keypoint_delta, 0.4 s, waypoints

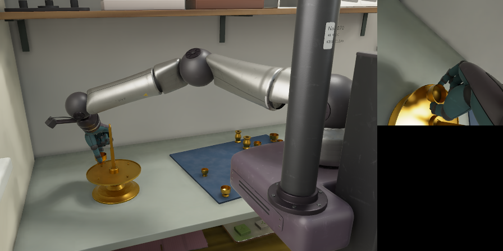R -300 455 987, 17 98 1, -11 0 99, 22, tips 14 20 124, 15 69 125, 7 45 63, -10 43 56, -22 42 51. Base. Camera 569, 0 34 94, 100 1 0

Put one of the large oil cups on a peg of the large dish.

R499514498497501516501501488t500511498i501489498m500500500r500500500l501499500 B500500500
